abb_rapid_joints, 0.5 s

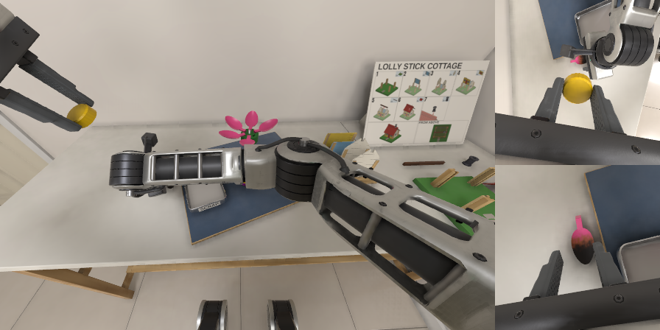R joints 74 -23 -93 68 -140 76 76, 436 245 41, 56 21 -80, 35 -94 0, 41. L joints 122 77 -82 124 -71 93 135, 361 266 298, 38 -20 -90, -91 9 -40, 36. Torso joints 346. Base. Head 0 45. Camera 121 0 421, 70 0 -71, 0 -100 0
T_ROB_R: MoveAbsJ [74.3,-23.0,-93.1,67.5,-140.3,76.3,76.2], vmax, fine, tool0;
T_ROB_R: g_MoveTo 41.0;
T_ROB_L: MoveAbsJ [122.1,76.5,-82.5,124.1,-71.0,93.5,134.6], vmax, fine, tool0;
T_ROB_L: g_MoveTo 36.4;
Set_torso [345.6];
Set_base [0.0,0.0,0.0];
Set_head [-0.2,45.2];

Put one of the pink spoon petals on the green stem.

T_ROB_R: MoveAbsJ [77.1,-19.9,-90.6,75.3,-138.7,81.1,77.3], vmax, fine, tool0;
T_ROB_L: MoveAbsJ [122.1,76.4,-82.5,124.1,-71.0,93.5,134.7], vmax, fine, tool0;
T_ROB_L: g_MoveTo 26.5;
Set_base [-0.2,0.0,0.0];
